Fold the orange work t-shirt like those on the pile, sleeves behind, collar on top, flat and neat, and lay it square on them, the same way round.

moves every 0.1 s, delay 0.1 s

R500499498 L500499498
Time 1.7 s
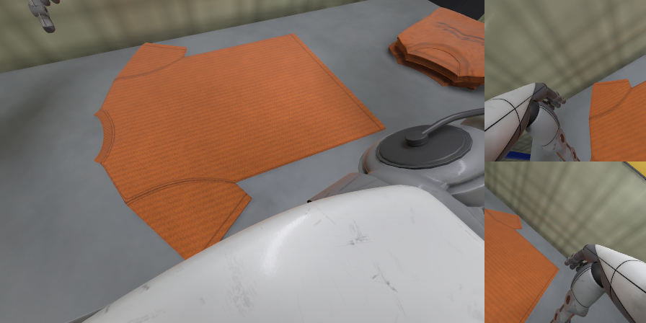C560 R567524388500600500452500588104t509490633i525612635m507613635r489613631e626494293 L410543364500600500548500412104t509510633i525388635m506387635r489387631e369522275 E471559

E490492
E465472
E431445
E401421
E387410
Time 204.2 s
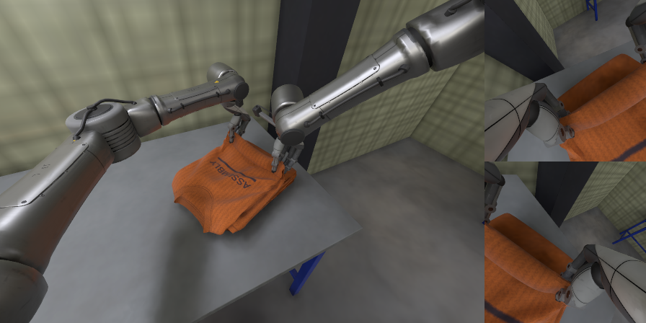C542 R530609368474593476568536564006t515531635i526554636m505554637r489549630e584499320 L495609406474594476432465436004t516466635i525447635m507445637r489449630e432556337 E500542

R502501501t505541482 L501502499499500501500t505461483e516516499
R504502502499500501500t505541482 L503503501t505461483e516503501
R505504503t505541482 L505503503499500502500t505461483
R505505504499500502500t505541482 L506504504499500502500t505461483
R505505504499500502500t505541482 L505505504499500502500t505461483
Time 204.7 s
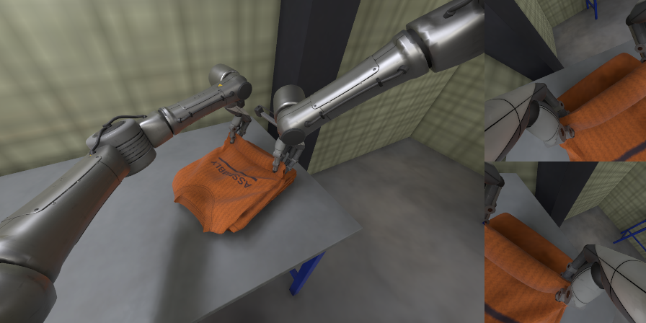C542 R531610369473593475568537564006t515531635i526554636m505554637r489549630e584499320 L496610407473593474433463436004t516466635i525447635m507445637r489449630e438563336 E500542

R505505504499500501500t505541482 L505505504t505461483
R505505504499500501500t505541482 L505505504499500501500t505461483
R505505504498500501500t505541482 L505505504499501501500t505461483
R506505505499500501500t505541482 L505505503499501502500t505461483
R506505504499500501500t505541482 L506505503t505461483
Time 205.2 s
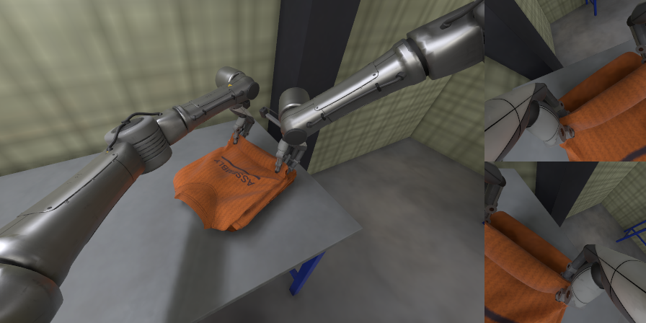C542 R534614372471592472567540563006t515531635i526554636m505554637r489549630e586503321 L498614410471591472433460437004t516466635i525447635m507445637r489449630e447562336 E500542

R505505504499500501500t505541482 L506504503499500501500t505461483
R505505504499500501500t505542482 L504505503t505461483
R505505504499500501500t505542482 L504505503500500501500t505461483
R504505503t505542482 L504505501500500501500t505461483
R503504502500500501500t505542482 L504503498t505461483e528486495
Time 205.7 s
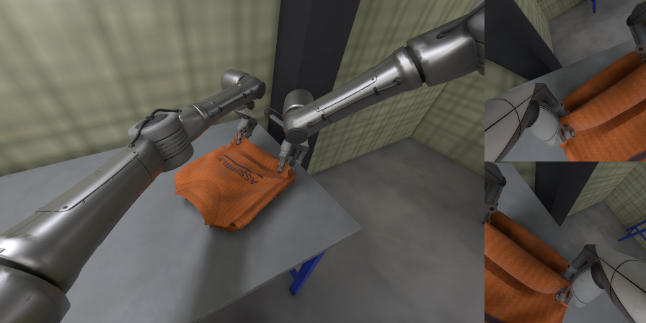C542 R537617375469590470566543562007t515531635i526554636m505554637r489549630e588506322 L501617413469590470434457438004t516466635i525447635m507445637r489449630e461558335 E500542

R502503501t505542482 Lt505461483e512488499
Rt505542482 L497500497501500501500t505461483
Rt505542482 L497500497t505461483
Rt505542482 Lt505461483
Rt505542482 Lt505461483
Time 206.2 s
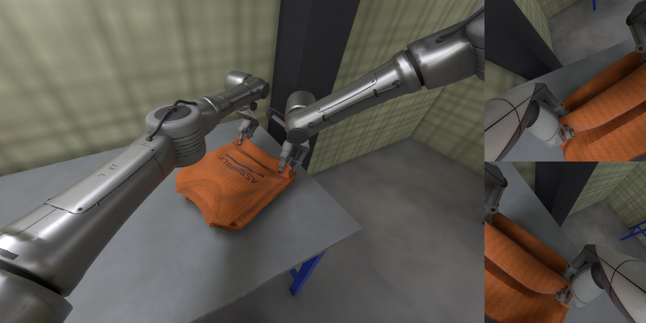C542 R538618376468590470565544562007t515531635i526554636m505554637r489550630e589508323 L502618414468590470435456438004t516466635i525447635m507445637r489449630e469554334 E500542

Rt505542482 Lt505461483
Rt505542482 Lt505461483
Rt505542482 Lt505461483
Rt505542482 Lt505461483
Rt505542482 Lt505461483
Rt505542482 Lt505461483
Rt505542482 Lt505461483
Rt505542482 Lt505461483
Rt505542482 Lt505461483
Rt505542482 Lt505461483
Rt505542482 Lt505461483
Rt505542482 Lt505461483
Rt505542482 Lt505461483
Rt505542482 Lt505461483
Rt505542482 Lt505461483
Rt505542482 Lt505461483
Rt505542482 Lt505461483
Rt505542482 Lt505461483
Rt505542482 Lt505461483
Rt505542482 L499500496500500499500t505461483
R500500500501500498500t505542482 L499500497501500498500t505461483e489501504
R501499500502500497500t505542482 L499499498502500498500t505461483e481501506
R500499500504501496500t505542482 L499499499503500497500t505461483
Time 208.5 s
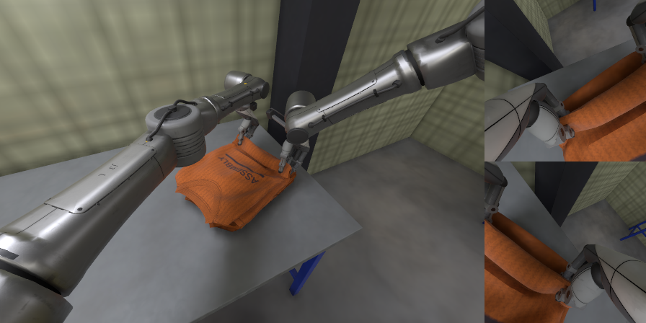C542 R538618376468590470565544562007t515531635i526554636m505554637r489550630e589508323 L502618414468590470434457438004t516466635i525447635m507445637r489449630e467554334 E500542

R501499500504501496500t505542482 L500498498504500496500t505461483
R501499501504500496500t505542482 L499498498504500495500t505461483
R501499501505500495500t505542482 L499498498504500495500t505461483
R501499500504500495500t505542482 L500498499504500495500t505461483
R501499499504500496500t505542482e497503503 L501498499503500496500t505461483
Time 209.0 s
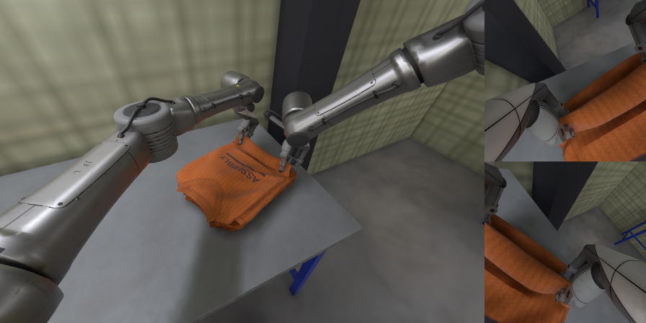C542 R539617377474594476568535564007t515531635i526555636m505554637r489550630e587505323 L503617415474594476432465436004t516466635i525447635m507445637r489449630e452554337 E500542

R501500500503500497500t505542482e502507503 L501499499502500497500t505462483
R502500500502500498500t505542482 L501499499502500497500t505462483
Rt505542482e501507502 Lt505462483
Rt505542482 Lt505461483
R500501499501500499500t505541482 Lt505462483
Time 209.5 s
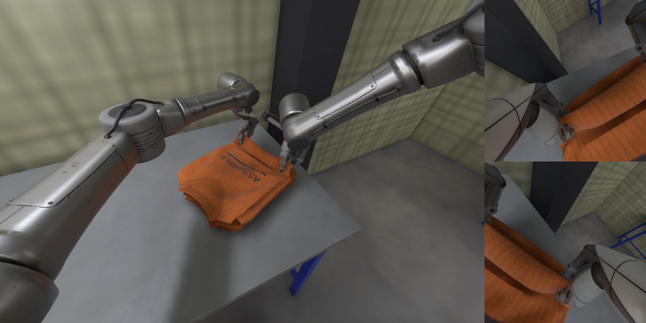C542 R539616377478595479569530566007t515531635i526555636m505554637r489550630e587506323 L504617415478596480431470434004t516466635i525447635m507445637r489449630e446554338 E500542

Rt505541482 Lt505462483
Rt505541482 Lt505462483
Rt505540483i494478489m500487492r500498499 Lt505463484i494520490m499514492r500502499
R501501500502500498500t503528490i497491495m501498496r499507501 L500499499501500499500t502475491i498508496m500503496r500493501
R501500500503500497500t500504497i500512500m500514499r499521502 L501499500502500498500t499499498i500486501m500482501r500481502
